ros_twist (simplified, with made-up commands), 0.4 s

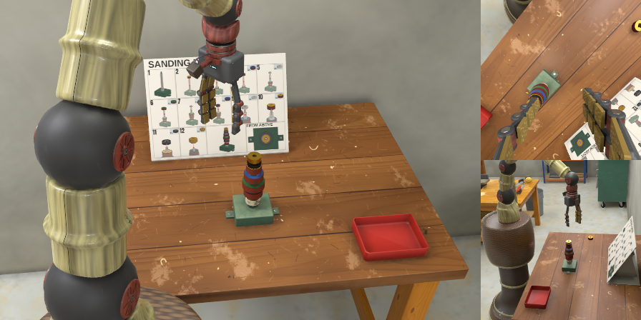R 586 -95 1101, 0 0 -100, 51 86 0, 70. Camera -368 -258 1783, 76 10 -64, 13 -99 1

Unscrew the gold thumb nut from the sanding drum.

twist: {linear: {x: -0.002, y: -0.112, z: -0.040}, angular: {x: -0.01, y: 0.01, z: -0.66}}
gripper: {position: 0.070}
